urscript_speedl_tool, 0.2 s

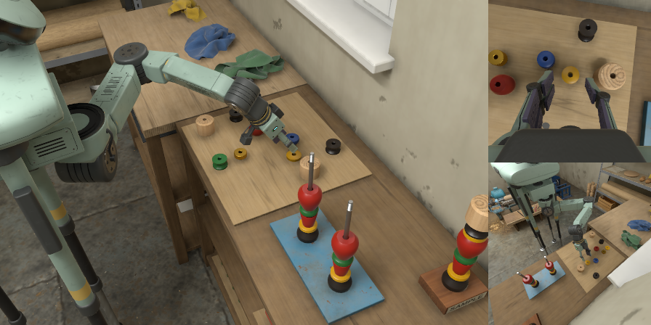R 64 869 1012, 44 85 28, 53 0 -85, 56. Base. Camera 953, -4 68 73, 100 6 0

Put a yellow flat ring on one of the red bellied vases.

speedl(in_tool([-0.001, -0.001, 0.009, 0.00, 0.00, 0.00]), a=5)
rq_move(137)
set_base([0.000, 0.000, 0.00])
